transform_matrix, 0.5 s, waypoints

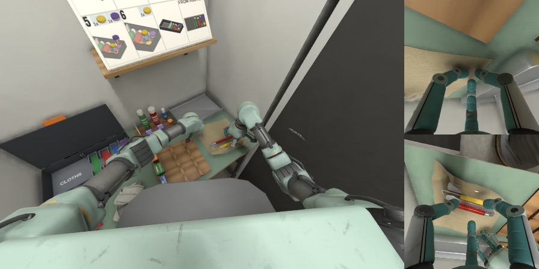R 500 -207 886, 11 7 -99, -19 98 5, 51, tips 0 -35 146, 28 17 146, -29 17 146. L 632 -35 819, 46 -17 -87, 16 98 -11, 14, tips 0 15 146, 13 -7 146, -13 -7 147. Base. Head -5 55. Camera 98 -8 1532, 57 -5 -82, -9 -100 0
right matrix: -0.974 -0.194 0.112 0.500 -0.187 0.980 0.071 -0.207 -0.124 0.048 -0.991 0.886; gripper: 0.051; thumb: 0.000 -0.035 0.146; index: 0.028 0.017 0.146; middle: -0.029 0.017 0.146
left matrix: -0.873 0.159 0.461 0.632 0.089 0.981 -0.171 -0.035 -0.480 -0.108 -0.871 0.819; gripper: 0.014; thumb: 0.000 0.015 0.146; index: 0.013 -0.007 0.146; middle: -0.013 -0.007 0.147
base: 0.000 0.000 0.000
head: -0.087 0.959

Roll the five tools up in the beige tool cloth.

right matrix: -0.926 0.055 0.373 0.476 0.122 0.980 0.159 -0.213 -0.357 0.193 -0.914 0.859; gripper: 0.054; thumb: 0.000 -0.035 0.147; index: 0.030 0.017 0.147; middle: -0.030 0.018 0.147
left matrix: -0.874 0.157 0.460 0.632 0.090 0.982 -0.164 -0.032 -0.478 -0.102 -0.872 0.815; gripper: 0.019; thumb: 0.000 0.015 0.147; index: 0.022 -0.006 0.149; middle: -0.014 -0.007 0.146
